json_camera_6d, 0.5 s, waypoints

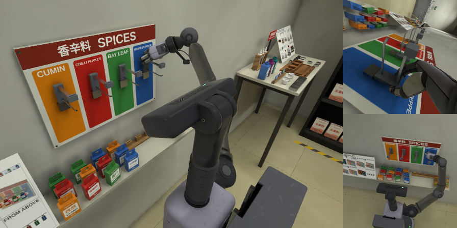R -106 -227 842, -64 8 76, -67 42 -61, 24, tips 12 20 105, 20 56 105, 5 56 106, -9 36 47. Base. Camera 1522, 4 -81 -58
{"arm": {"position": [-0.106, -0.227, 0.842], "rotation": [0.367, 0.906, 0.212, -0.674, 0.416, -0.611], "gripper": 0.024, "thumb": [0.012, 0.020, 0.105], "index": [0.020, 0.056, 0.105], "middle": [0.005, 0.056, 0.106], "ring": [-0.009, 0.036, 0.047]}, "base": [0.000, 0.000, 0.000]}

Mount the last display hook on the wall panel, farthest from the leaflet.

{"arm": {"position": [-0.090, -0.232, 0.819], "rotation": [0.368, 0.906, 0.211, -0.674, 0.416, -0.611], "gripper": 0.045, "thumb": [0.012, 0.008, 0.105], "index": [0.020, 0.070, 0.105], "middle": [0.005, 0.070, 0.106], "ring": [-0.009, 0.035, 0.050]}, "base": [0.000, 0.000, 0.000]}
